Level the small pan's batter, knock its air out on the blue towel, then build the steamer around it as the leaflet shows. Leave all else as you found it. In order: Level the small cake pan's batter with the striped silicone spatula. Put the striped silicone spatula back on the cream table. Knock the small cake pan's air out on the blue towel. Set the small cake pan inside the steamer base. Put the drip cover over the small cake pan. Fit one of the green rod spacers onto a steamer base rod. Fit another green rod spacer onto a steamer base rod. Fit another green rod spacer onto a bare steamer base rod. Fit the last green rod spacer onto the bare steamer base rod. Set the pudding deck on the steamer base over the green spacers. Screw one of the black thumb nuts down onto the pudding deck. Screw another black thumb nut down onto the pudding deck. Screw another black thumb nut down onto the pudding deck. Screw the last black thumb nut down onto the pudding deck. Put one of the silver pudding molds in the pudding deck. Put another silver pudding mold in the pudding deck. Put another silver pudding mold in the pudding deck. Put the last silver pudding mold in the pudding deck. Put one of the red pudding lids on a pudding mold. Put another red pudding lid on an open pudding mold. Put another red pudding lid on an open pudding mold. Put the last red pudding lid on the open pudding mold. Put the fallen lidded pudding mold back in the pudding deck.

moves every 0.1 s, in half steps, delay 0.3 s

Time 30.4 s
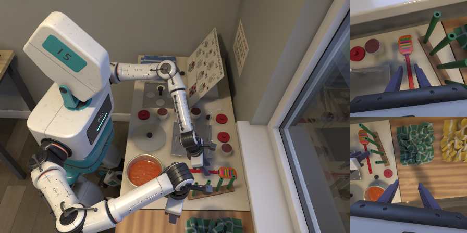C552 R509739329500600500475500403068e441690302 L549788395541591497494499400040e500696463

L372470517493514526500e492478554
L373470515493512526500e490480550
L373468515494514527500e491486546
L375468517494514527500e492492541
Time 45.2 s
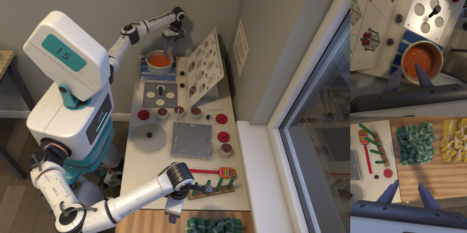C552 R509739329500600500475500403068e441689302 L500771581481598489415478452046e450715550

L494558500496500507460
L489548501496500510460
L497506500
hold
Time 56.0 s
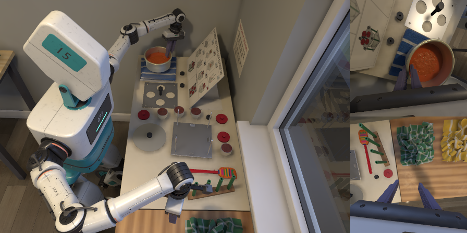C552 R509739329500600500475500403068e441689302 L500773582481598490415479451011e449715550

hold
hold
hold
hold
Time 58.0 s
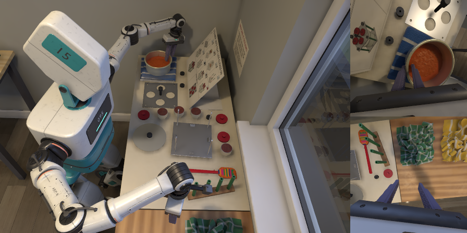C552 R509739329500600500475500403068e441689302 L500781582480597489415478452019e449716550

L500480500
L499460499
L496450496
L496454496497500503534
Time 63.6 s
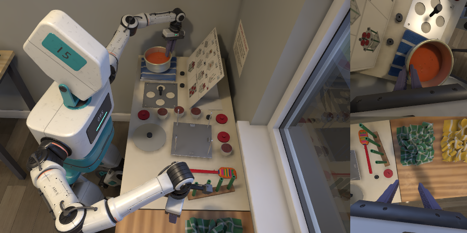C552 R509739329500600500475500403068e441689302 L500770581482598489415479451011e449698548

L520468397497476503500e490470491
L523478391497476503500e497476492
L524482390497476503500e504478490
L525484388496476502500e509478487
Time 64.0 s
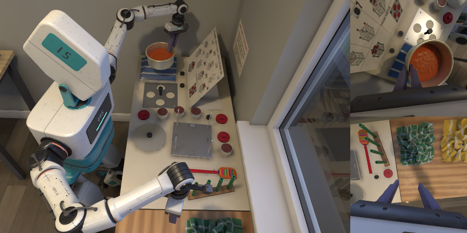C552 R509739329500600500475500403068e441689302 L504754566483598488422480441011e445689546

L527482390495474503500e516478485
L525482391495474503500e520476483
L527482392496476502500e522474479
L528484391496476502500e526482480
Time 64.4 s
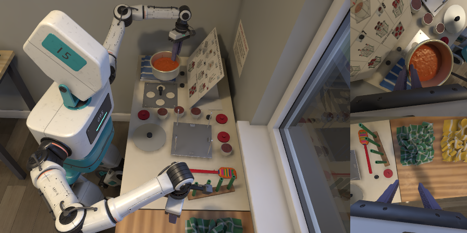C552 R509739329500600500475500403068e441689302 L510750543486598486435480427011e444683544

L527482390496474502500e530480476
L528482391496474502500e531472469
L528482391494474500500e533466463
L530482389494474500500e533464457
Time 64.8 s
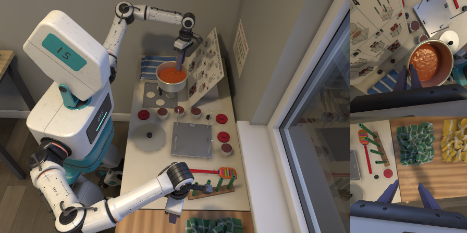C552 R509739329500600500475500403068e441689302 L515747523489598483448480417011e449678539

L528482391494476500500e538478461
L530482389494476500500e544498472
L531482391494474500500e547510478
L530480392494474500500e548512473
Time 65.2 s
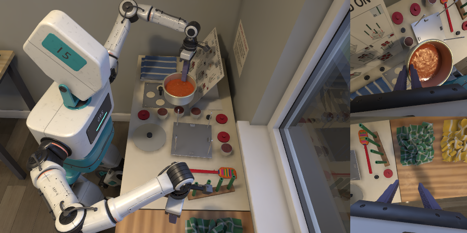C552 R509739329500600500475500403068e441689302 L521744500492598482465480408011e455670531

L529482397493476499500e547512472
L526490408493478499500e544514475
L522504425493482499500e537516480
L516522450493488499500e528518490
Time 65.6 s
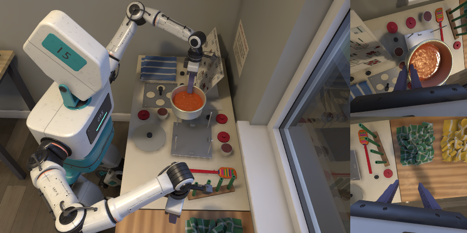C552 R509739329500600500475500403068e441689302 L527742477496598481483481403011e465669523

L511530472493492499500e518522500
L505518488e509518508
hold
hold
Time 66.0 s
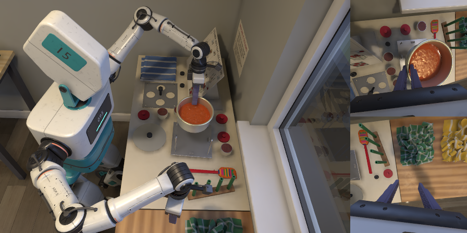C552 R509739329500600500475500403068e441689302 L532743458499598480498480402011e473671518

hold
L500496500494500500500
hold
hold
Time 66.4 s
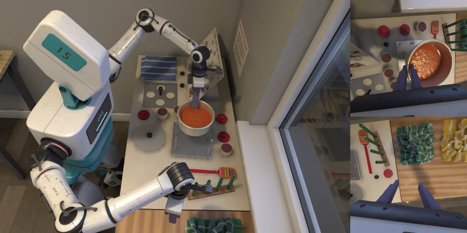C552 R509739329500600500475500403068e441689302 L533746457500598479500479402011e475673518

L501494499496500499500
hold
L499494499
L499506499496500502500
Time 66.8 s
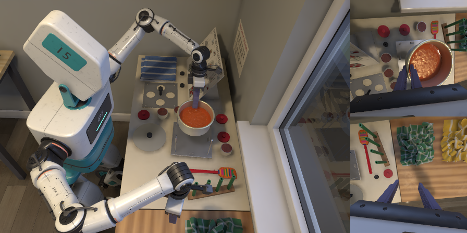C552 R509739329500600500475500403068e441689302 L533746457499598478500478402011e475673518

L501526499495500503500
L501552499493500505500
L500574500
L499584501
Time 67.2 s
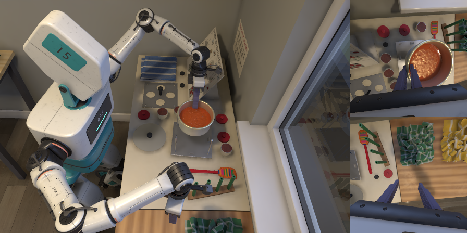C552 R509739329500600500475500403068e441689302 L533747457499598478499478402011e475673519

L497586500
L499574499497500500500
L499556499
L500538500
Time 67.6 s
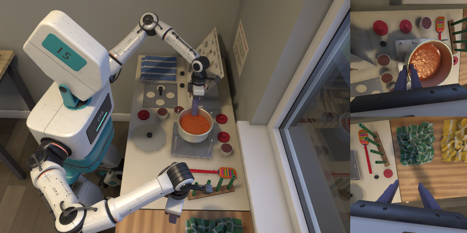C552 R509739329500600500475500403068e441689302 L533760457498597477500477403011e479679519

L499526499
L499520499
L499520499
L499520499500500500523
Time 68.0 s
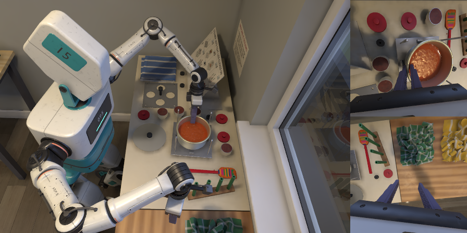C552 R509739329500600500475500403068e441689302 L533777457498597477500477403011e482683518

hold
hold
hold
hold
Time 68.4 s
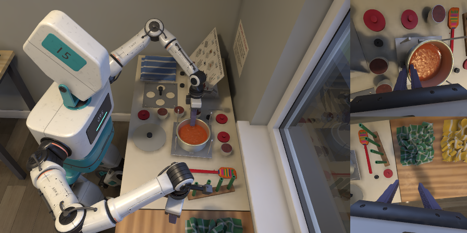C552 R509739329500600500475500403068e441689302 L533782457499597477500477403011e483685518

L499500501
hold
hold
hold
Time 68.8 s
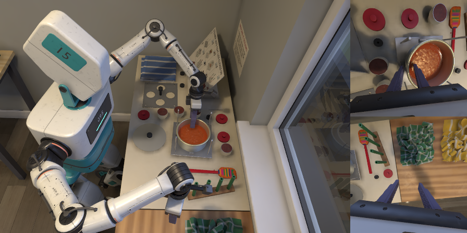C552 R509739329500600500475500403068e441689302 L533782457498597477500477403034e484685518

L500472506
L499442510
L494412516501504499500
L478398521503508500516
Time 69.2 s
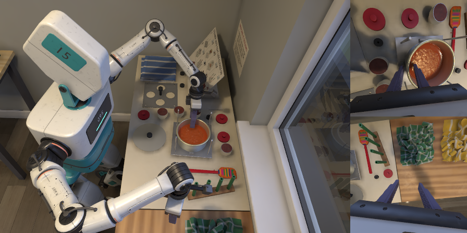C552 R509739329500600500475500403068e441689302 L533782457498597477500477403034e484685518

L448404528507520498500
L417424533514530496500
L397440537518536495500
L391448537518540495500
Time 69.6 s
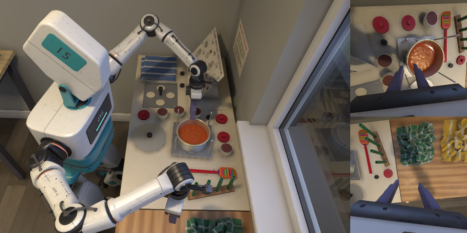C552 R509739329500600500475500403068e441689302 L532768459498597478498477403034e477680522

L391454537518540495500
L397458534517536496500
L418466528514528499500
L444478520511520499500
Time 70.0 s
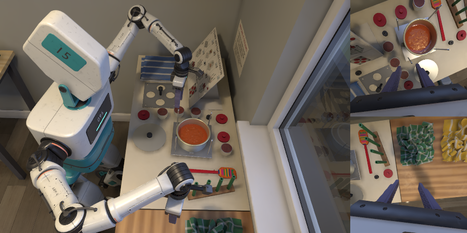C552 R509739329500600500475500403068e441689302 L511751467498599489472489405050e463676531

L469490510506512500500
hold
hold
L501500499500500503500
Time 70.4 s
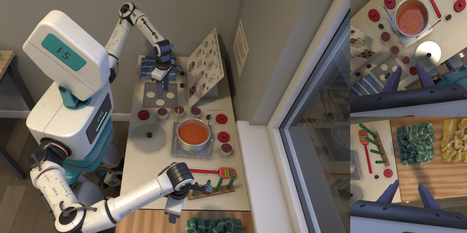C552 R509739329500600500475500403068e441689302 L493743473501600500452500412050e454678537

hold
L500500500
hold
hold
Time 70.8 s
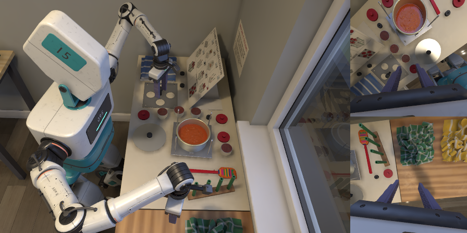C552 R509739329500600500475500403068e441689302 L492743473500600500450500413050e453678538

L500500503500498500500
L500500506497494500500
L499500510496492499500e488514513
L499500513494492500500e484516515
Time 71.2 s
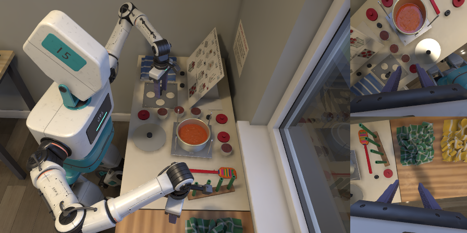C552 R509739329500600500475500403068e441689302 L492743473500600500450500413050e453678538

L499500513494490500500e484520518
L496502513492488500500e481526521
L495504512490488502500e481532524
L495506512487488502500e483540522
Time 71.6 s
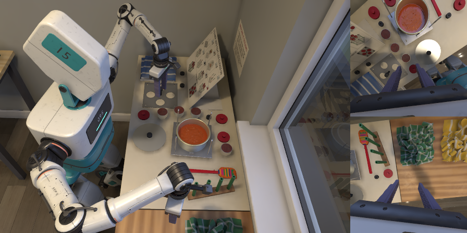C552 R509739329500600500475500403068e441689302 L492743475500600497455497411050e451681540

L496508507487486502500e483542522
L493508502486488504500e488550522
L491510498485490505500e492552517
L492512490485492505500e495554517
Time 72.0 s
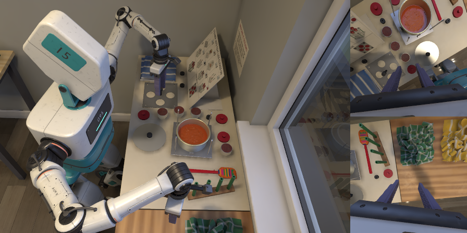C552 R509739329500600500475500403068e441689302 L491743478500599489463490408050e447688545

L492512482485494505500e505558512
L490512475483498507500e512560508
L490512469483502507500e521562503
L488510462486504506500e530562497
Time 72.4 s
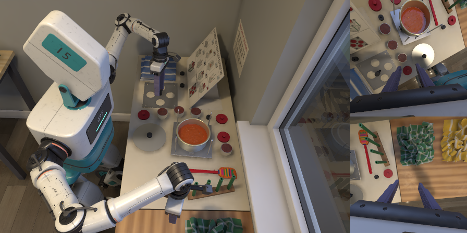C552 R509739329500600500475500403068e441689302 L489746477498597477471478407050e445700549

Re501498501 L488508457488508505500e540556488
L488506451489512506500e546550485
L487502448492514503500e553540477
L486500447496516502500e559530470
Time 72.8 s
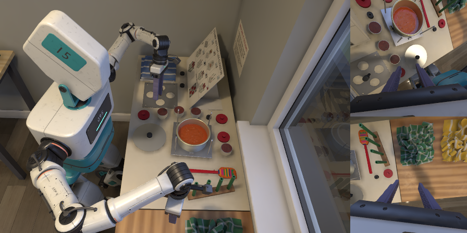C552 R509739329500600500475500403068e441689302 L487748470494594466472465410050e450713549

L482498449499518501500e563520463
L482498451501520499500e562510461
L483498456505520497500e562498459
L482496460507520495500e559490456
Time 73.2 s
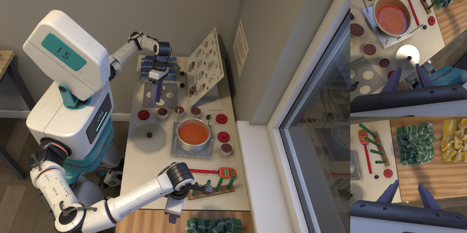C552 R509739329500600500475500403068e441688302 L484749459488591461464459416050e462722544

L483496466510518495500e553478456
L486498471512518492500e549472458
L489498477514516491500e544468457
Re500500500 L489498482515516489500e537464458
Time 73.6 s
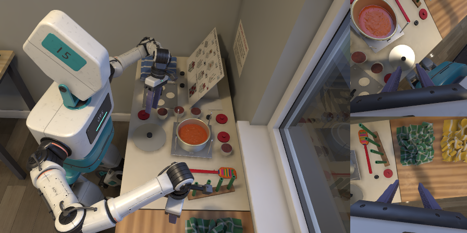C552 R509739329500600500475500403068e441688302 L481748451484593466453462420050e475722535

L491498486516514488500e532460464
L494498492516512488500e526458465
L497500495515508489500e521464468
L499500499514506491500e514464472
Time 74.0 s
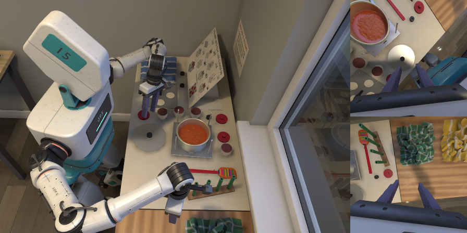C552 R509739329500600500475500403068e441689302 L478748444486597480439476425050e485715526

L500498500512506489500
L500498500511506491500e509470478
L500500500510504492500
L501498501507502495500e502478489
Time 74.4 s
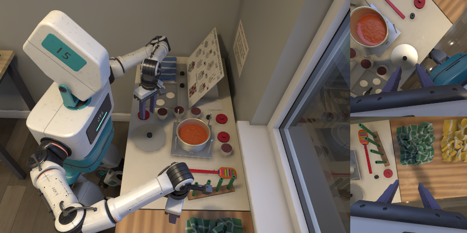C552 R509739329500600500475500403068e441689302 L477748443494599492432490427050e490707518

L501498501503502497500
hold
L500500500500500500500
hold
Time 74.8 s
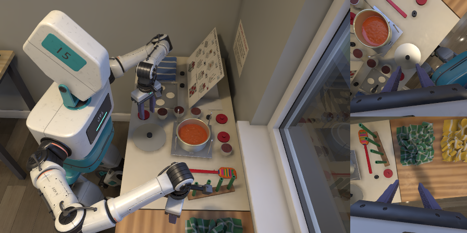C552 R509739329500600500475500403068e441689302 L477747443499600500430499429050e492701514

hold
L501528499
L503558497
L504588498
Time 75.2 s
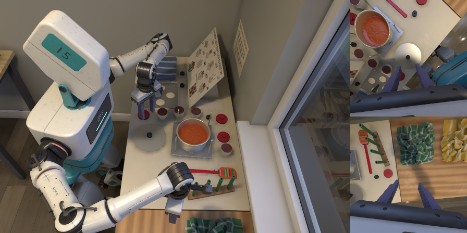C552 R509739329500600500475500403068e441689302 L477747443500600500429500429050e492701514

L504606498
L504610498
L504600498
L501580499
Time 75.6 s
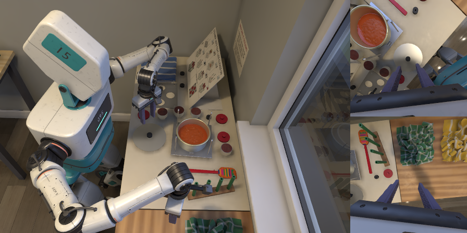C552 R509739329500600500475500403068e441689302 L478756443500600500429500429050e492707515

L501558499
L500530500
L500510500
hold
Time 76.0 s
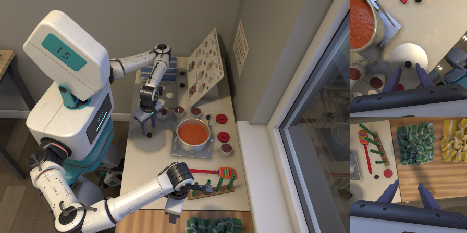C552 R509739329500600500475500403068e441689302 L478780442499600500429500429050e492719516

hold
L501514501e499498501
L501530501
L501534501
